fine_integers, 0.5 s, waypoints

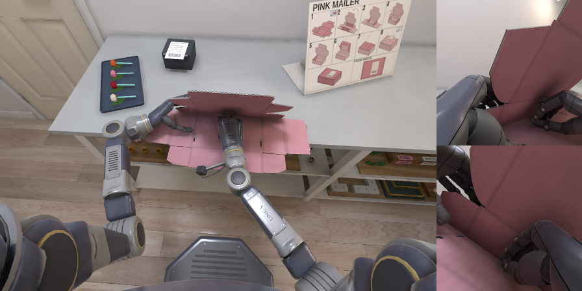R 542 14 11, 80 14 -58, 57 11 81, 0, tips 16 50 122, 21 58 126, 4 49 125, -13 47 121, -28 48 110. L 532 114 49, 9 -88 -46, -75 24 -61, 70, tips 15 -4 124, 21 -89 125, 4 -89 125, -12 -90 122, -27 -91 109. Base. Camera 101 4 564, 53 3 -85, 5 -100 0
54155,1371,1127,15174,18177,9294,0,1585,4973,12219,2120,5772,12647,432,4920,12454,-1253,4681,12140,-2764,4848,10954,53231,11377,4872,10652,-21683,13803,7006,1519,-421,12440,2110,-8927,12542,366,-8927,12537,-1247,-8984,12156,-2748,-9099,10859,0,0,0

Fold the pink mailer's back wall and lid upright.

54113,1478,776,15177,18251,9254,59,1584,4952,12131,2132,5153,12512,446,4781,12389,-1253,4673,12139,-2755,4845,10954,54315,10673,6219,12399,-18846,12644,6856,1526,-477,12437,2035,-8479,12548,361,-8947,12538,-1247,-8949,12160,-2753,-9198,10777,-6,3,0
